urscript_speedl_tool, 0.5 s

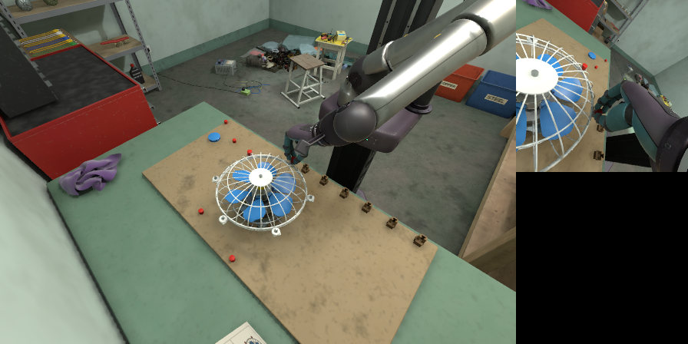R 88 480 466, -6 100 7, -57 -9 82, 5, tips 15 37 124, 23 57 126, 5 57 125, -10 40 63, -21 39 57. Base. Camera 626, -2 76 65, 100 3 0

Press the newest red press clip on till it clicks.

speedl(in_tool([0.000, 0.000, 0.001, 0.00, 0.00, 0.00]), a=5)
rq_move(255)
set_thumb([0.000, 0.000, 0.000])
set_index([0.001, -0.002, 0.000])
set_middle([0.000, 0.000, 0.000])
set_ring([0.000, 0.002, -0.010])
set_little([0.000, 0.000, -0.007])
set_base([0.000, 0.000, 0.000])
